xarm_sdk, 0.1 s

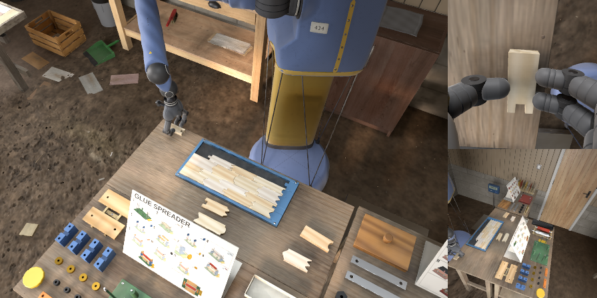R 281 -655 22, 0 0 -100, -89 46 0, 26, tips 0 -25 158, 15 23 160, -15 23 160. Base. Camera 1330 -368 1326, -58 -3 -81, -4 100 -1
arm.set_servo_cartesian([280.6, -655.3, 22.0, -179.8, 0.2, -117.1])
arm.set_gripper_position(143)
arm.move_thumb(0.0, -25.2, 158.3)
arm.move_index(15.2, 23.0, 159.9)
arm.move_middle(-15.2, 22.9, 160.1)
base.move(0.0, 0.0, 0.0)

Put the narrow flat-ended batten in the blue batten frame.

arm.set_servo_cartesian([280.7, -655.4, 33.2, -179.9, 0.1, -117.1])
arm.set_gripper_position(61)
arm.move_thumb(0.0, -19.4, 155.5)
arm.move_index(15.2, 17.9, 157.8)
arm.move_middle(-15.2, 17.8, 157.9)
